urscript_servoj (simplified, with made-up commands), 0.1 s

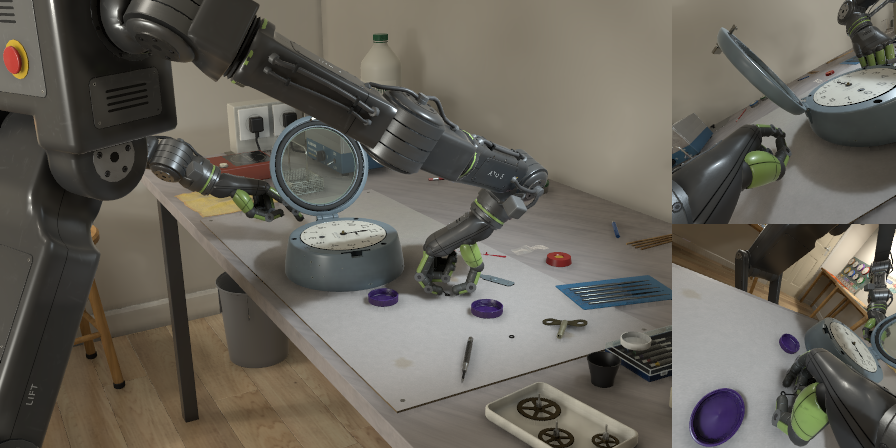R joints 48 37 -57 37 93 -97 -130, 424 -361 -1, -9 -1 -100, -54 84 4, 4, tips 18 33 107, 18 61 108, 7 44 74, -10 40 66, -21 39 59. L joints 38 40 -80 99 2 -24 68, 449 43 26, 15 -34 -93, -83 47 -31, 0, tips 33 -78 94, 29 -110 122, 5 -40 64, -10 -38 59, -22 -37 54. Torso joints 470. Base. Camera -638 -989 554, 74 59 -33, 61 -79 -4
right: servoj([0.8420, 0.6451, -0.9888, 0.6441, 1.6286, -1.6855, -2.2767])
right: rq_move(243)
right: set_thumb([0.018, 0.033, 0.107])
right: set_index([0.018, 0.061, 0.108])
right: set_middle([0.007, 0.044, 0.074])
right: set_ring([-0.010, 0.040, 0.066])
right: set_little([-0.021, 0.039, 0.059])
left: servoj([0.6556, 0.6977, -1.4007, 1.7241, 0.0265, -0.4255, 1.1887])
left: rq_move(255)
left: set_thumb([0.033, -0.078, 0.094])
left: set_index([0.029, -0.110, 0.122])
left: set_middle([0.005, -0.040, 0.064])
left: set_ring([-0.010, -0.038, 0.059])
left: set_little([-0.022, -0.037, 0.054])
set_torso([0.470])
set_base([0.000, 0.000, 0.0000])

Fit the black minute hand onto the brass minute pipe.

right: servoj([0.8436, 0.6398, -0.9899, 0.6321, 1.6266, -1.6845, -2.2838])
right: set_little([-0.022, 0.039, 0.059])
left: set_middle([0.005, -0.039, 0.065])
left: set_little([-0.022, -0.037, 0.055])
